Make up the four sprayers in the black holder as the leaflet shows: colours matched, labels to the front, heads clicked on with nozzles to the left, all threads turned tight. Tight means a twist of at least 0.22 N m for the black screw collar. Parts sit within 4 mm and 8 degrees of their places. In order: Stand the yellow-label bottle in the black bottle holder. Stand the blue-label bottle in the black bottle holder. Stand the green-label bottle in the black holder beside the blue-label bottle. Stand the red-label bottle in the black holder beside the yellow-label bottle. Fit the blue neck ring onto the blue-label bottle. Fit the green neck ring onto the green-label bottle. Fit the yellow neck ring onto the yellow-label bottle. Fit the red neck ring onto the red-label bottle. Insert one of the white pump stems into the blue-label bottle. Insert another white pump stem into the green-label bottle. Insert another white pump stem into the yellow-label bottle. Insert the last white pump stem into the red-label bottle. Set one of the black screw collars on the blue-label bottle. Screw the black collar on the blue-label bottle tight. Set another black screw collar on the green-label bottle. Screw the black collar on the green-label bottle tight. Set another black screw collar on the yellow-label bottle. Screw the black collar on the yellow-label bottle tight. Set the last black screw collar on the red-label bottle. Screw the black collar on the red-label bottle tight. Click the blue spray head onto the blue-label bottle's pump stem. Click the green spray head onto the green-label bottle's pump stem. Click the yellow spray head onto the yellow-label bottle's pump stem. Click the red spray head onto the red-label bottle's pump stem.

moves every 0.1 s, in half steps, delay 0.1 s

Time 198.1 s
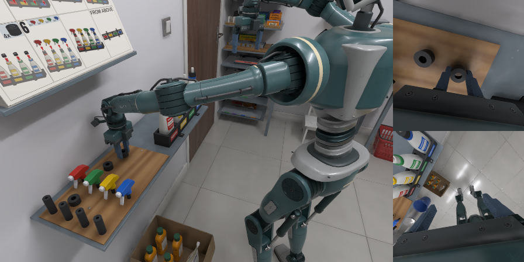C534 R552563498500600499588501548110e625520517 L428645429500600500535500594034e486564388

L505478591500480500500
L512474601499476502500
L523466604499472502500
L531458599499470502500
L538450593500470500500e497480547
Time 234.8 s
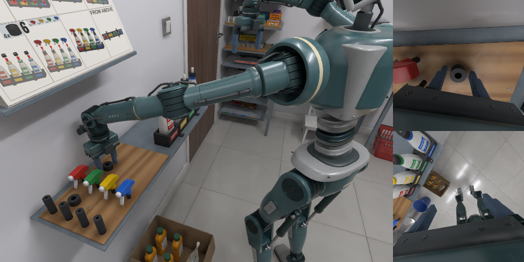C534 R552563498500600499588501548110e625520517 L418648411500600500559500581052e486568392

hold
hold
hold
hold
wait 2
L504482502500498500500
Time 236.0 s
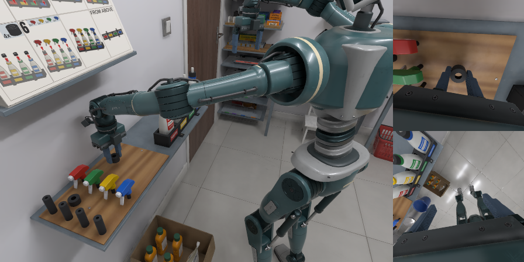C534 R552563498500600499588501548110e625520517 L427639414499600499549501587034e487561379

L594450536500466500500
L594446540500464500500
L591444541501462498500
L588442544501462498500
L584442547501462498500
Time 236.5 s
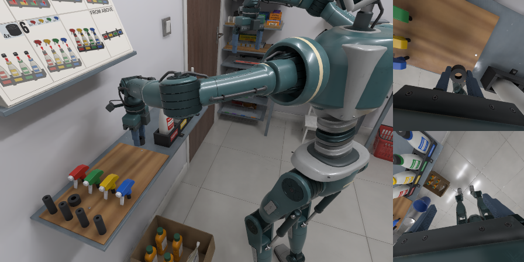C534 R552563498500600499588500548110e625520517 L451625424499600499520501598034e492552365

L578440550500462500500
L572438554500460500500
L570436558500460500500
L565436564500462500500
L558436570500462500500
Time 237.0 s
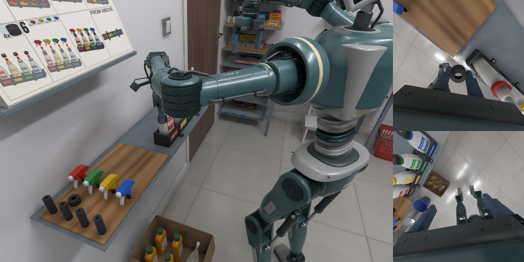C534 R552563498500600499588500548110e625520517 L471608437499600499485501599034e492550365

Re500500500 L548436576500462500500e472510564
L538434582500462500500
L529434589502462501500
L520440594502462501500
L505446597502464501500
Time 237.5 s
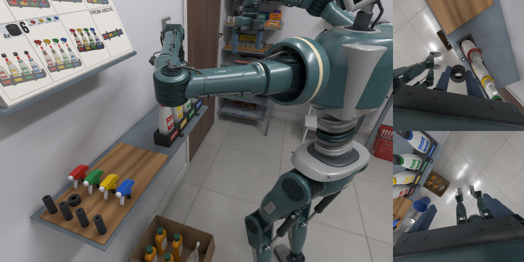C534 R552563498500600499588500548110e625520517 L482592458500600499453501588034e486553383

L492450600500468500500
L485462592500472500500
Re500500500 L482476580502478501500e504476580
L484496552501484503500e504480546
L489510528e503492521
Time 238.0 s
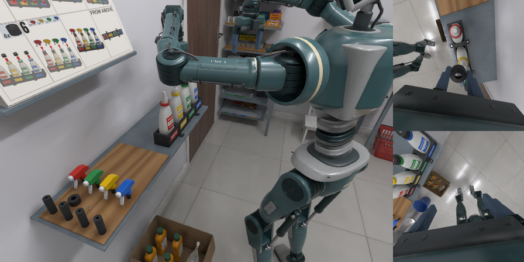C534 R552563498500600499588501548110e625520517 L480582482501600499432501574034e484550409

L494516508502496501500
L496508503
hold
hold
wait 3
L500522500
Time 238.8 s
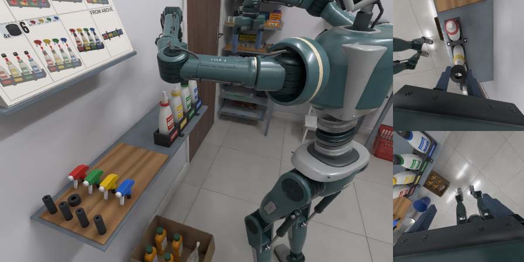C534 R552563498500600499588501548110e625520517 L479584484500600500430500572034e485549412

L497544501
L497562501
L499562502
L500552500
L500534500
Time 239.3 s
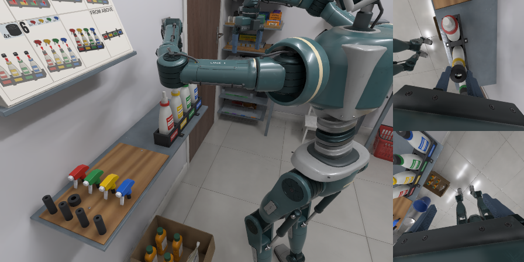C534 R552563498500600499588501548110e625520517 L478595484500600500430500572034e484554411

L500518500
hold
hold
hold
L500500500
L501494498
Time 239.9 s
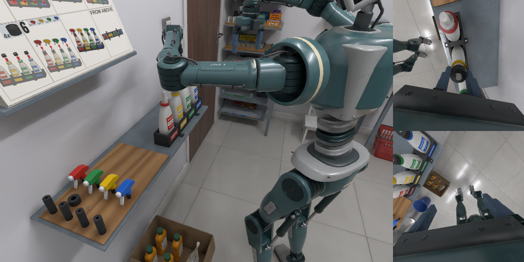C534 R552563498500600499588501548110e625520517 L478599484500600500430500571034e484555410

hold
hold
hold
hold
L497504501
L497508501500502500500
